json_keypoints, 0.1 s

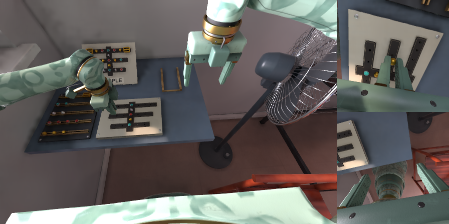R 421 -127 242, 0 0 -100, 0 -100 0, 90. L 473 192 56, 1 -1 -100, 100 0 1, 10. Base. Camera 148 -5 506, 55 -4 -83, -8 -100 0
{"right": {"points": [421.5, -127.1, 362.3, 421.3, -72.5, 242.1, 421.3, -182.3, 242.4]}, "left": {"points": [472.5, 193.8, 175.7, 488.3, 192.5, 55.8, 458.1, 192.4, 55.6]}, "base": [0.0, 0.0, 0.000]}

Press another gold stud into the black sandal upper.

{"right": {"points": [421.4, -127.2, 362.3, 421.1, -72.5, 242.1, 421.1, -182.3, 242.4]}, "left": {"points": [491.3, 146.2, 176.3, 502.1, 143.9, 56.4, 482.1, 143.9, 56.2]}, "base": [0.0, 0.1, 0.000]}
